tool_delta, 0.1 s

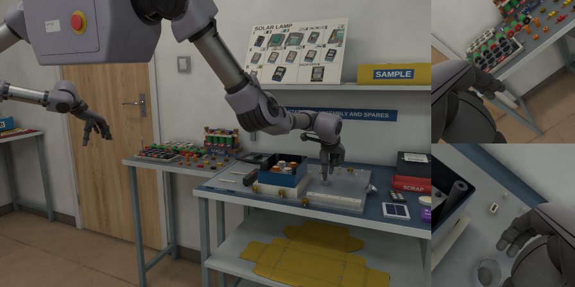R 392 393 1126, 0 100 0, 48 0 88, 48, tips 15 16 124, 23 78 125, 5 79 125, -11 40 66, -27 38 59. L -477 273 1255, 0 100 0, -48 0 -88, 96, tips 15 12 123, 26 -105 124, 5 -106 125, -16 -106 122, -40 -102 103. Base. Camera 451, -1 23 97, 100 3 0

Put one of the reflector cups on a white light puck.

R501501516500499499501t500500500i500500500r500500500l500500500 L500500500t500500500 B500500500
